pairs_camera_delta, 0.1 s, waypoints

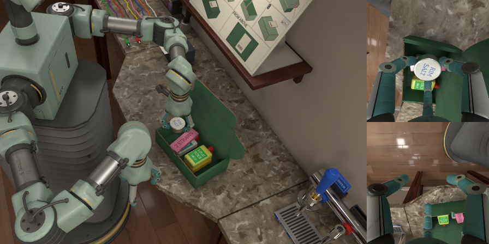R -137 193 1040, -7 63 77, 9 -76 64, 87, tips 0 -52 147, 45 26 147, -44 26 147. L -21 6 1242, -6 60 79, 20 -77 60, 53, tips 0 34 146, 30 -17 146, -30 -17 146. Base. Camera 1075, 7 -63 -77

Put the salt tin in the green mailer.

R: position x=+0 y=-1 z=+0 rotation rx=+0.3 ry=+0.6 rz=-0.3 grip=+1 thumb thumb_x=+0 thumb_y=+0 thumb_z=+0 index index_x=+0 index_y=+0 index_z=+0 middle middle_x=+0 middle_y=+0 middle_z=+0 | L: position x=+14 y=+17 z=-8 rotation rx=-1.3 ry=-0.3 rz=+0.1 grip=-14 thumb thumb_x=+0 thumb_y=-7 thumb_z=-3 index index_x=-11 index_y=+6 index_z=-3 middle middle_x=+10 middle_y=+6 middle_z=-3 | base forward=+0 left=+0 turn_left=+0.0
